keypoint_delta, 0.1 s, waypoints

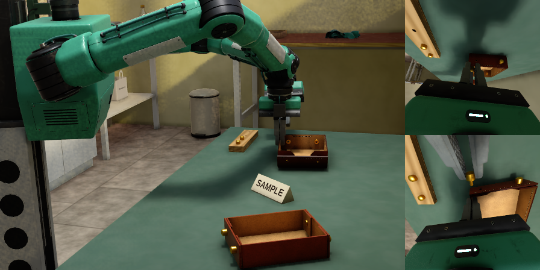R 195 467 1646, -1 100 0, 99 1 -15, 2. L 216 433 1718, -10 76 -64, 97 -7 -22, 11. Base. Camera 503, -1 26 97, 100 4 0

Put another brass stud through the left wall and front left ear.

R500500500504501499495501500 L513531502487481483508477476 B500500500
